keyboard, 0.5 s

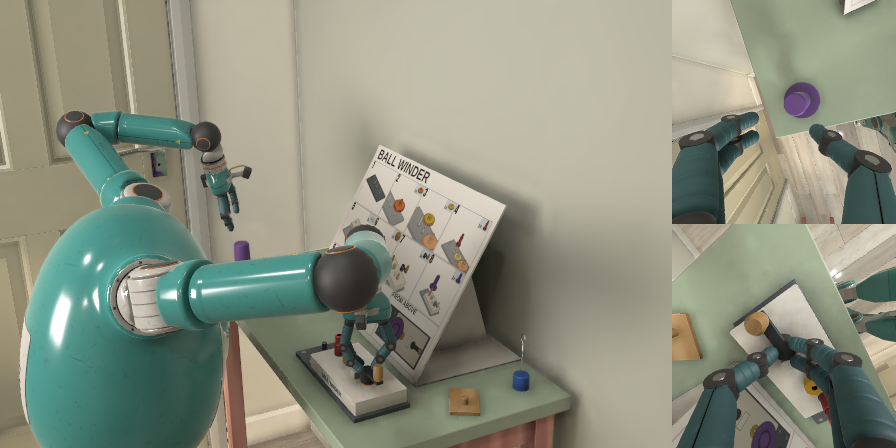R 37 743 1327, 0 100 -1, -99 0 11, 11, tips 0 -15 146, 12 13 147, -12 14 147. L -285 651 1923, 15 95 27, 5 27 -96, 55, tips 0 37 145, 12 -35 147, -12 -36 147. Base. Camera 1722, -1 33 94, 100 3 0

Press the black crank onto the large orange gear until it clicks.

R> f11 s1 x11 thumb 0 6 0 index 0 1 0 middle 0 3 -1 L> x1
